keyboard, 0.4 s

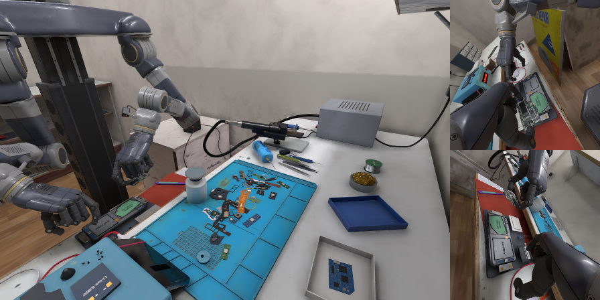R -371 387 381, 17 98 -10, 96 -14 23, 42, tips 15 7 117, 15 85 119, 7 43 74, -10 40 66, -21 39 59. L -275 352 531, 2 100 2, 47 -3 88, 39, tips 15 -10 113, 16 -82 112, 6 -45 63, -10 -43 56, -22 -42 51. Base. Camera 1149, -2 45 89, 100 4 0

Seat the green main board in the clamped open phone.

R> x1 L> a28 f47 s26 i1 e1 j1 x16
